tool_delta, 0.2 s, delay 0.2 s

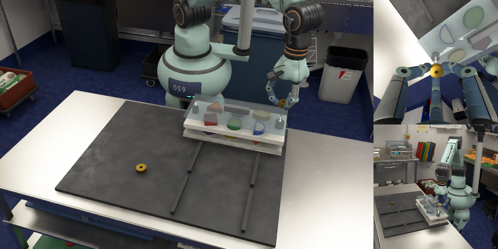R 288 548 820, -1 100 -1, -17 1 98, 23, tips 0 -18 146, 18 11 146, -17 10 146. Base. Camera 711, 0 61 79, 100 0 0

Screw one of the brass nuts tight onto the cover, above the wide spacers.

R500498504500500491485t500511495i486492492m513494494
